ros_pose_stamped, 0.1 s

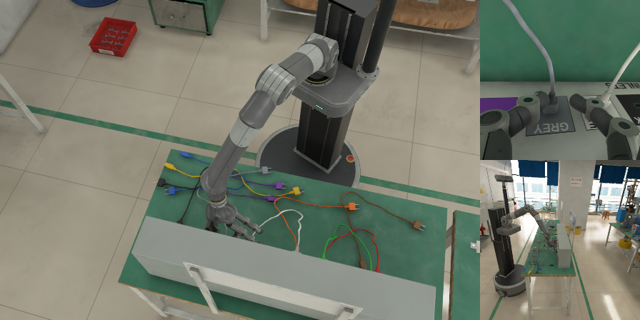R 742 93 880, 24 32 -91, -49 85 17, 27, tips 0 -27 176, 30 125 157, 0 23 178, -30 124 157. Base. Camera 1091 553 2471, -35 -35 -87, -64 77 -5
pose: {position: {x: 0.7421, y: 0.0930, z: 0.8800}, orientation: {x: -0.238, y: 0.949, z: 0.130, w: 0.161}}
gripper: {position: 0.0268}
thumb: {thumb_x: 0.0000, thumb_y: -0.0268, thumb_z: 0.1764}
index: {index_x: 0.0303, index_y: 0.1247, index_z: 0.1571}
middle: {middle_x: 0.0000, middle_y: 0.0232, middle_z: 0.1782}
ring: {ring_x: -0.0303, ring_y: 0.1242, ring_z: 0.1567}
base: {forward: 0.0000, left: 0.0000, turn_left: 0.000}

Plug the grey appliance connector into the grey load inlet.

pose: {position: {x: 0.7253, y: 0.0849, z: 0.9198}, orientation: {x: -0.316, y: 0.926, z: 0.137, w: 0.153}}
gripper: {position: 0.0334}
thumb: {thumb_x: 0.0000, thumb_y: -0.0306, thumb_z: 0.1759}
index: {index_x: 0.0303, index_y: 0.1239, index_z: 0.1576}
middle: {middle_x: 0.0000, middle_y: 0.0258, middle_z: 0.1782}
ring: {ring_x: -0.0303, ring_y: 0.1244, ring_z: 0.1564}
base: {forward: 0.0001, left: 0.0000, turn_left: 0.000}
